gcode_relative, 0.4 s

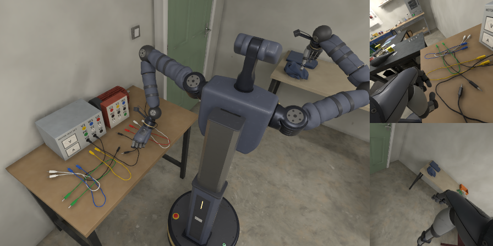R 506 -186 556, 0 0 -100, 100 0 0, 96, tips 15 -12 123, 21 106 124, 4 106 125, -13 107 122, -28 104 102. L -124 457 117, -4 23 -97, 99 11 -2, 6, tips 18 -32 106, 18 -62 107, 6 -44 74, -10 -40 66, -22 -39 60. Base. Camera -773 -149 1107, 66 32 -68, 49 -87 7

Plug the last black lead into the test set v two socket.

T2 G91 G1 X6.1 Y21.2 Z-28.3 A3.7 B1.5 C15.0 S5.5
